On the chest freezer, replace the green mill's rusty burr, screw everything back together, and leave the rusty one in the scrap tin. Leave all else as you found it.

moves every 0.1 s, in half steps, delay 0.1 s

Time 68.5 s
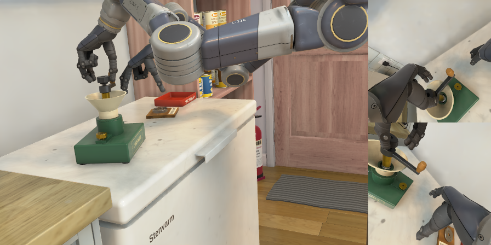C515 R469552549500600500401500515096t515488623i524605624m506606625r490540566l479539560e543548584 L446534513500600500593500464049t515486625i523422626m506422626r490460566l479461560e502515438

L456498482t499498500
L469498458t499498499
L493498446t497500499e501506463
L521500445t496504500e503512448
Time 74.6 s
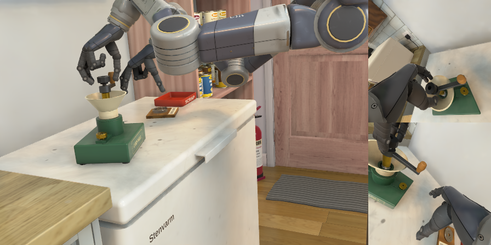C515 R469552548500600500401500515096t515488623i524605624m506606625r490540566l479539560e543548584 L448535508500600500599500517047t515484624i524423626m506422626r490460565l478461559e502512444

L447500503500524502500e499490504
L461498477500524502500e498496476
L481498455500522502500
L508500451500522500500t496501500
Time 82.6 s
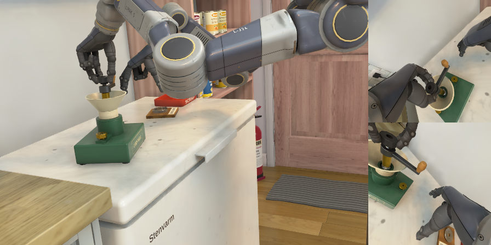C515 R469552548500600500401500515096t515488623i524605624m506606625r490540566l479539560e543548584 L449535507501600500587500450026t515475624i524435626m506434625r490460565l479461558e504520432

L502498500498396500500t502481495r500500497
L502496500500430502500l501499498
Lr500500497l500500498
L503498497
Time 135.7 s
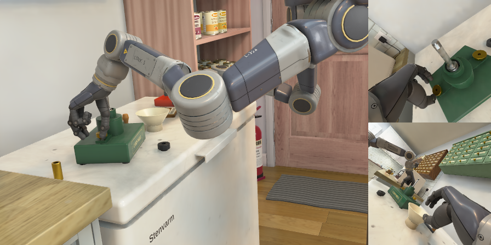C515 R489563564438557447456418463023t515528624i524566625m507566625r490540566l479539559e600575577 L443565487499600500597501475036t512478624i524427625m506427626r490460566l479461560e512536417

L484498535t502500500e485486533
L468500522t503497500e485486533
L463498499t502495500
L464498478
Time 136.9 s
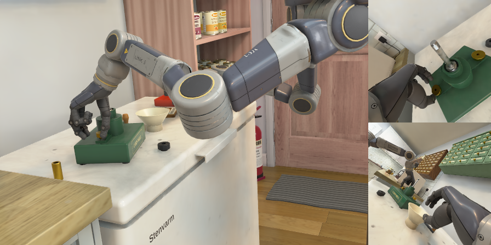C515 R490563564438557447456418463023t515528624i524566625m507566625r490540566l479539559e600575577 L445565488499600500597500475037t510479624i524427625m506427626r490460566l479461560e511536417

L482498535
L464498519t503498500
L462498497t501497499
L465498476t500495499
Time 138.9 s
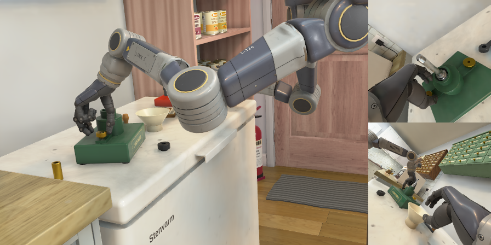C515 R490563564438557447456418463023t515528624i524566625m507566625r490540566l479539559e600575577 L443565495500600500597500475040t515482624i524427625m506427626r490460566l479461560e509534423

L467498473t499497500
L483498459
L502500450e512504464
L525502459t495502500e515508461
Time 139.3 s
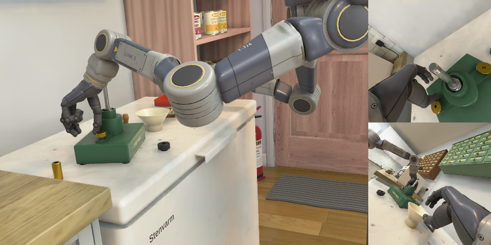C515 R489563564438557447456418463023t515528624i524566625m507566625r490540566l479539559e600575577 L436565492500600500597500475035t518476624i524427625m506427626r490460566l479461560e508533424

L543502475t496505500e516514467
L551500499t498507500
L550498520
L533498518t501504500
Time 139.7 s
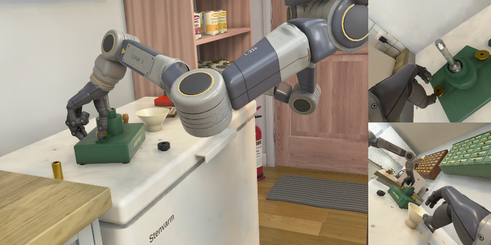C515 R489563564438557447456418463023t515528624i524566625m507566625r490540566l479539559e600575577 L442565486499600500597500475036t513477624i524427625m506427626r490460566l479461560e512535417

L512500507t502500500
L502500500
L501498498502500500500
L501498498502502500500t501498500i500502500m500503499
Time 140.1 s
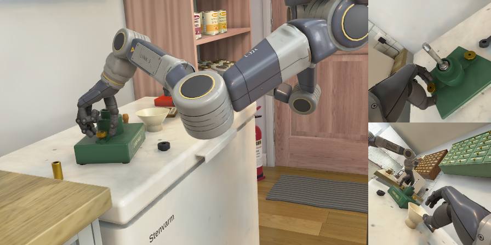C515 R489563564438557447456418463023t515528624i524566625m507566625r490540566l479539559e600575577 L447565489500600500597500475039t514481624i524427625m506427626r490460566l479461560e512536417

L502500500500524500500t501496500i500504500m500506499
L502500500500550500500i500504500
L501500498500564500500t500496500i500504500m500505500
L501500498500566500500i500504500m500504500e502492485
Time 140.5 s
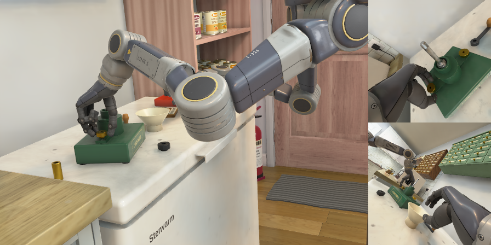C515 R490563564438557447456418463023t515528624i524566625m507566625r490540566l479539559e600575577 L448565489500600500590500457032t515478624i524430625m506432625r490460566l479461560e513537415

L502498500500546500500t500497500i500504500m500504500
L501498498500516502500t500497500i500504500m500504500
L502498500500472500500t500497500i500504500m500504500e502512510
L504498499500430500500t500497500i500504500m501500500
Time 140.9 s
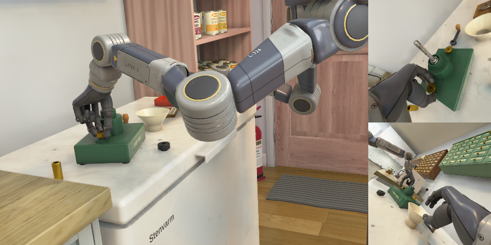C515 R489563564438557447456418463023t515528624i524566625m507566625r490540566l479539559e600575577 L447565489500600500572500430024t515475624i524435625m506436625r490460566l479461560e513536413

L504500499500406500500t500502500i500505500
L502500500500396500500t500498500i499501500m500503499
L502498500500394500500t501493499i499503499m499506499r500500498l500499499e472486569
L502498500498396500500t501488498i498505498m499508498r500500497l501500497
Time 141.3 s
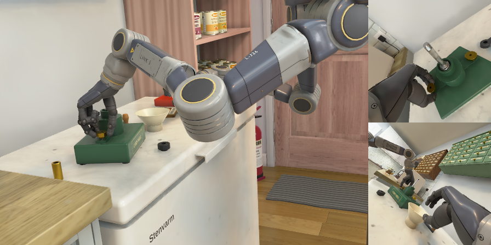C515 R490563564438557447456418463023t515528624i524566625m507566625r490540566l479539559e600575577 L447565489500600501599500487023t515474624i524437626m507435626r490460566l479461560e512538420

L504496499499412502500t501488497i499506498m500507497l501500497
L504492499499438502500t501487497i499507498m500508497r500500497l501499497
L504492499498464500500t500488497m500509497r500500497l501500497
Lt500490497i499506498m500508497l500500498
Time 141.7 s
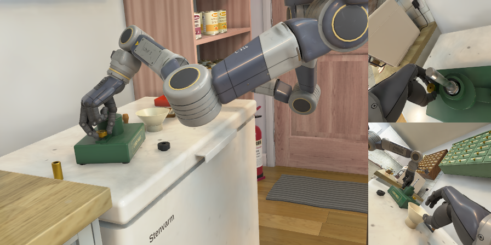C515 R489563564438557447456418463023t515528624i524566625m507566625r490540566l479539559e600575577 L447565489499600501587500548020t515472624i524438625m506436626r490460563l479461556e507535435

Lt500492498i499504499m500507498r500500497l500500498
L504498499500500500500t500491498i499505499l500500498
Lt500489497m499508497r500499497l500499498
Lt500488497i499507498m499509496l500499498
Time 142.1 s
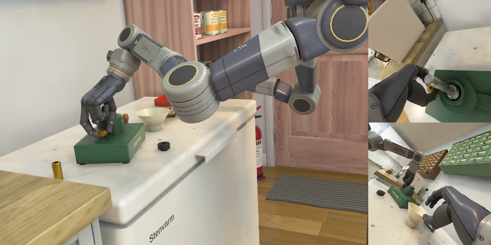C515 R489563564438557447456418463023t515528624i524566625m507566625r490540566l479539559e600575577 L447564489499600500584501554020t515472624i524438625m507436626r490460559l479460554e507534437

R496494493501502496500t500492500i500508500m500508500 L503488497r500499498
R487486483505508488500 L505472495t500489497i499506498r500499499l500499499
R478478468508512482500i500506500 L508468492500504500500t500491498i499504499m500507498l500499499e495484489
R467472457510518475500 L513480486500514500500t500492498i499503499m500506498r499499499e500492473
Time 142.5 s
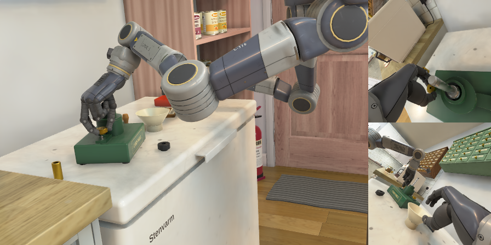C515 R488562563439561450452421463034t515523624i524571625m507572625r490540566l479539559e599574579 L448562489499600500584501554020t515472624i524439625m506437626r490459557l478459552e507533437

R459472452512520472500 L517494479500522500500t500491498r499499499
R459474451512520472500 L524506471502528500500t500489497i499504498m500507497r500499499
R461480450510520473500 L527512468501534498500t500488497i499505499r500499499
R462484454510520473500 L529512468500534498500
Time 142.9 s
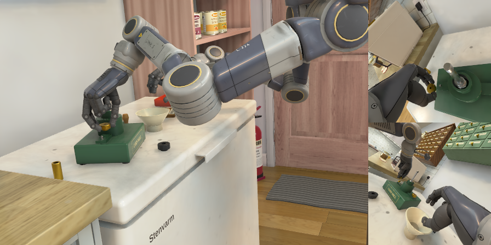C515 R480557554447577463432436464038t515520624i524573625m507574625r490540566l479539559e593566592 L451560485499600500591500541020t515473624i524438625m506437626r490458556l478458551e508534428

R462488456512520472500 L529514468500534500500
R460490456512522472500 L530514470500534500500
R458492455512522472500 L528514470500534500500e533518444
R458496455512522472500 L524516473500536500500e534516446
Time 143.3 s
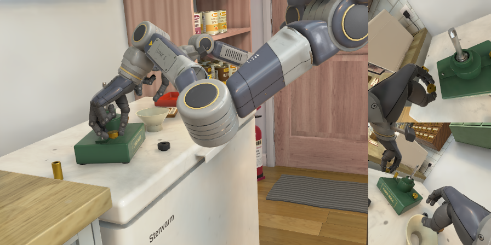C515 R471555544461589477415455471038t515520624i524573625m507574625r490540566l479539559e574556599 L457563478500600500599500515020t515473624i523439626m506437626r490457556l478458551e515540415

R458496455512522472500 L524522473500536500500t500490498i500503499e539522451
R458496455512522472500 L528528470501534498500t500492498m500506498e546526453
R455496452512520472500 L528532472501534498500i500502499e549526457
R452496448512520472500 L525532475500534500500e548524463
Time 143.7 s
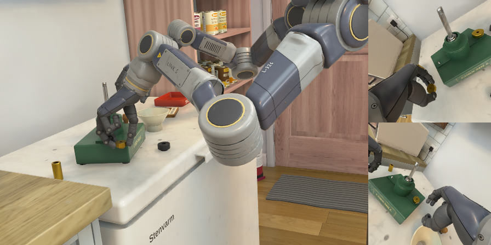C515 R462555535479597490404477483038t515520624i524573625m507574625r490540566l479539559e550544595 L463568472500600500599500488020t515473624i524439626m506437626r490457556l478458551e524545404

R457500453510518475500 L518534481500528500500e541520473
R468504463507516480500 L512536489500518500500e531520484
R480516478505510486500 L507536496500508500500e521518495
R492534492 L504532499
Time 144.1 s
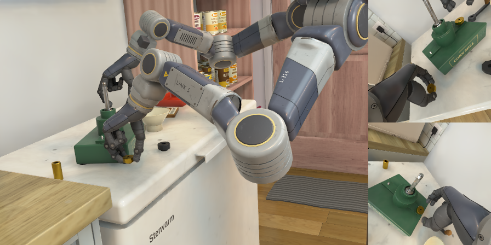C515 R453556525498600499400498496038t515520624i524573625m507574625r490540566l479539559e532531581 L466576468501600500595499468020t515473624i524438625m507437626r490457556l478458551e533550397

R500544498 L504522501
R504544499500500500500
R502532501
hold
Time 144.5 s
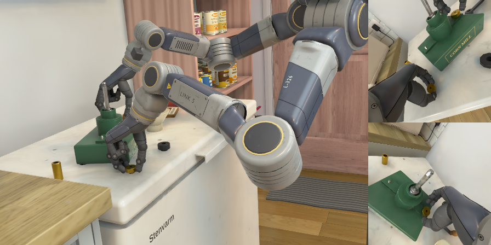C515 R452564524501600500400501497038t515520624i524573625m507574625r490540566l479539559e531534579 L467582468501600500594500467020t515473624i524438625m507437626r490457556l478458551e536553397

hold
hold
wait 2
R502498501 L500498502
hold
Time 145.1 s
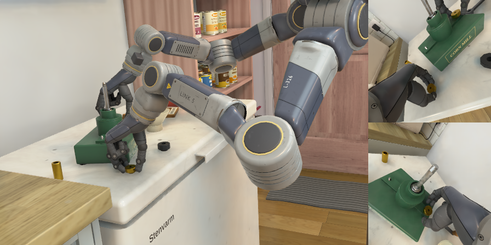C515 R452566524501600500400501497038t515520624i524573625m507574625r490540566l479539559e532535579 L467582468501600500594499467020t515473624i524438625m507437626r490457556l478458551e535553397

L502498501
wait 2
R502500501500544500500t500505500i500495500m500496500e484490477 L502500501t500496499i500501500m500503499
R500502502500590500500 L502502501t499500500i500501500m500501500
R501500498500604502500t500505500i500495500m500496500 Lt500501500i500498500m500498500
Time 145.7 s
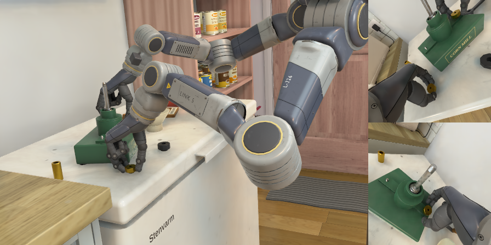C515 R452566524501600500401501510037t515521624i524572625m507573625r490540566l479539559e531535577 L467582468501600500594500467021t515473624i524438625m507437626r490457556l478458551e535553398

R501498498502598501500t500504500i500495500m500496500e462480415 Lt500502500i500497500m500497500
R502496500502562500500t500503500i500495500m500496500 Lt500503500i500495500m500496500
R502496501500524500500t500503500i500495500m500496500 L502496500t500508500i500490500m500490500r500501502l500501501
Rt500504500i500499500m500501500 L502478501t500505500m500490500r500502506l501503503
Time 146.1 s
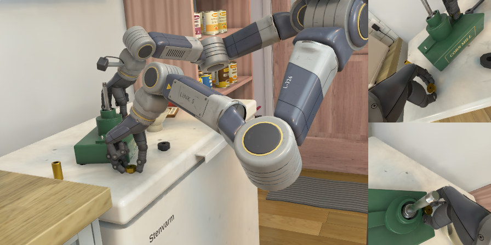C515 R451566524500600500427500569025t515527624i524566626m507568625r490540566l479539559e524531562 L467582468501600500594499467026t514476624i524435625m507435626r490457556l478458551e535553398

R505498503500492500500t500502500i499498500m500499500 L503458503t501502500m500494499r500501505l501502505
R502500501500454500500t501510497i499494498m499496498r500500498l500500499 L502452501m500499499r500501503
R502500501500414500500t501516495i498490497m499491497r500500497l501500497e531516575 L502458501r500500502l500500502
R503500503500396500500t501519494i499489496m499491497 L503474503r500500502l500500502
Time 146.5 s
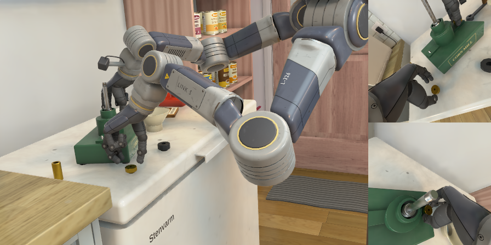C515 R451566524501600500419501559023t515528624i524565626m506567625r490540565l479539559e525532565 L467575468501600500594500467039t515480624i524427625m507426625r490459561l479461555e533550397

R503500503500392500500t501519494r500500497l501501497 Lr500500502
R502498501498398500500i499489497r500500497l501501497e533506556 Lr500500502l500500502
R502498501498404500500i498490497e521490542 Lr500500502
R500498502499434502500r500500497l500500498 Lr500500502l500500502
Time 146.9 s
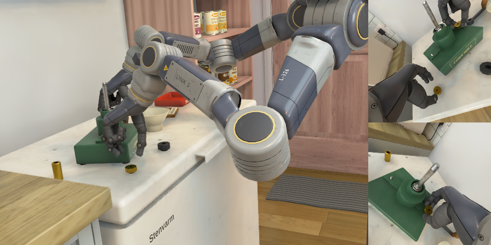C515 R452566524501600500401501485019t516529624i524563625m505565624r490540561l479540555e533535580 L467572468501600500594500467038t515480624i524427625m507426625r490459563l478461557e531548397

R500498502499472502500 Lr500500502
Rt500519494r500501497l500500498 Ll501500501
hold
Rt499517495i498491498m501494498
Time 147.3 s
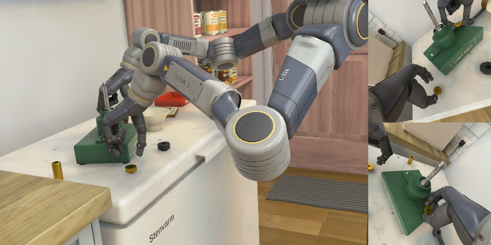C515 R452566524500600500410500456019t516529624i524563625m505564624r491541558l479540553e534534583 L467572468501600500594500467038t515480624i524427625m507426625r490459566l479461559e531548397

Rt499508498i499496499m500497499r500499500
Rt500499500i500500499m499500500r500499501l500500501
Rt500498500i500502500m499502500
Rt500498500i500503500m500503500
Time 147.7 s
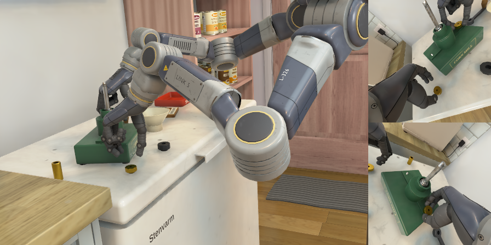C515 R452566524500600500410500456022t516527624i524564625m505565625r491540558l479540553e534534583 L467572468501600500594500467038t515480624i524427625m507426625r490459566l479461559e531548397

Rt500497500i500504500m500504500
Rt499494500i500508500m501506500r500500502l500500502
Rr500500504l500499504
Rm501504500r500499504
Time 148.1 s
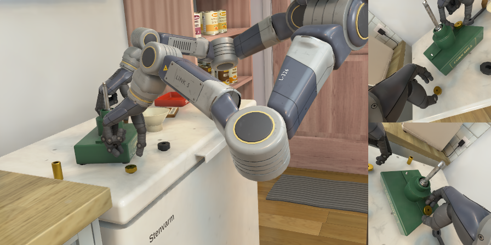C515 R451566524500600500410500456030t516524624i524569625m505569625r491540559l479540553e534534583 L467572468501600500594499467038t515480624i524427625m507426625r490459566l479461559e531548397

Rl500500504
Rr499500502l500500502
Rt499500500l500500502
Rm500500501r500500502
Rr500500502
R502498501
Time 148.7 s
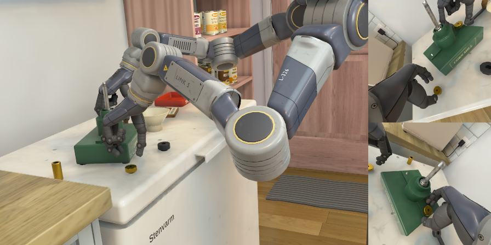C515 R452566524500600500410500456038t515520624i524573625m506573625r490539564l478539559e534534583 L467572468501600500594499467038t515480624i524427625m507426625r490459566l479461559e531548397

R485498508500508500500r500501501
R463498517500516500500
R453498510500522500500
R455496495500522500500
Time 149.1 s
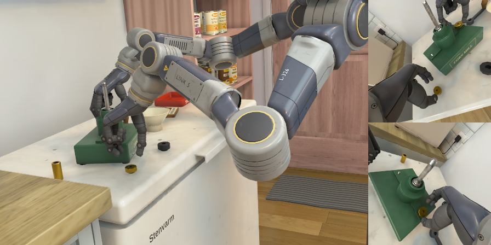C515 R446566527500600500407500463039t515519624i524573625m506573626r490540566l478539559e533533582 L467572468501600500594500467038t515480624i524427625m507426625r490459566l479461559e531548397

R470496479500522500500e475480467
R487498466500524502500t502503500e481484472
R509498463500524502500t504503500
R529498468500522500500
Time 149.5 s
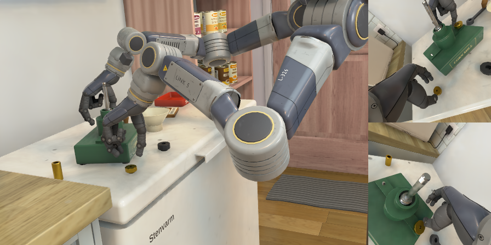C515 R440566523500600500402500478037t511521624i524573625m506573626r490540566l478539559e528529575 L467572468501600500594499467038t515480624i524427625m507426625r490459566l479461559e531548397

R542500487500522500500t505497501
R546502511500522500500t503495501
R533500531500516500500t500497501
R517500541t498497500
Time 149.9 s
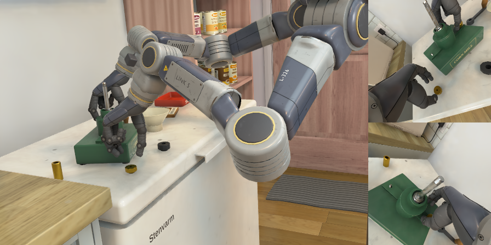C515 R448566521500600500400500496037t518521625i524573625m506573626r490540566l478539559e529531576 L467572468501600500594500467038t515480624i524427625m507426625r490459566l479461559e532548397

R498498540t496499500
R478498534t495501499
R466498519t495503499e490484492
R460498498t497505499
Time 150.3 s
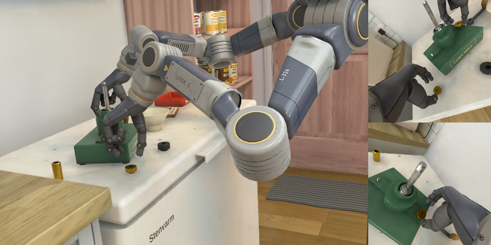C515 R447566528500600500400500498043t516516625i524573625m506573626r490540566l478539559e531532580 L467572468501600500594500467038t515480624i524427625m507426625r490459566l479461559e531548397

R469498477t500506499
R484496461t502506500
R506496459t504504500
R526498463t505501501
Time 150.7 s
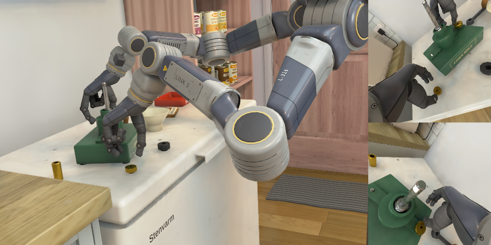C515 R440566524501600500400501497035t511524624i524573625m506573626r490540566l478539559e527529574 L467572468501600500594499467038t515480624i524427625m507426625r490459566l479461559e531548397

R540500480t505497501
R546502501t503495501
R535500524t501495501
R522500538t499495500e518504532
